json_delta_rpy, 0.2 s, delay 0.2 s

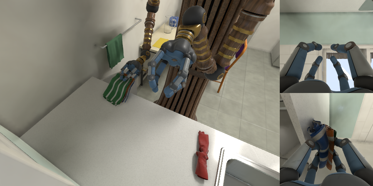R 410 -299 1001, 98 4 -21, 18 -70 69, 13, tips 0 -14 179, 22 2 179, 3 18 180, -18 0 180. L 632 109 1359, 86 12 -50, -45 65 -61, 48, tips 0 34 179, 34 0 179, 0 -34 179, -33 0 179. Camera 936 250 1701, -53 -40 -75, -61 79 0

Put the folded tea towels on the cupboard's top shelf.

{"right": {"position": {"x": -0.9, "y": -0.4, "z": 12.1}, "rotation": {"roll": 0.0, "pitch": -1.2, "yaw": -0.5}, "grip": 0.00, "thumb": {"thumb_x": 0.0, "thumb_y": 0.6, "thumb_z": -1.1}}}
